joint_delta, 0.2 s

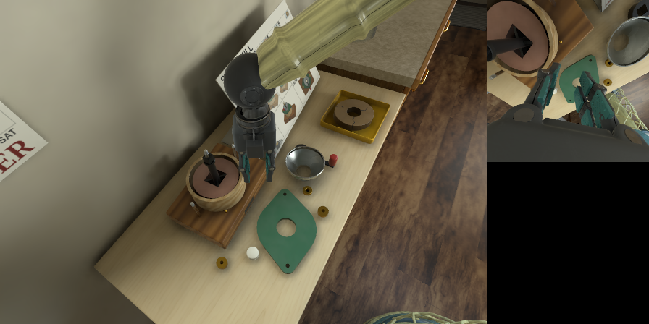R joints 139 18 35 99 -36 -57 95, 742 -71 166, -4 9 -100, -82 -58 -2, 38. Torso joints 576. Camera 525 183 675, 41 -41 -82, -80 -58 -12

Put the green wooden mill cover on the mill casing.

R506558516568527532500516
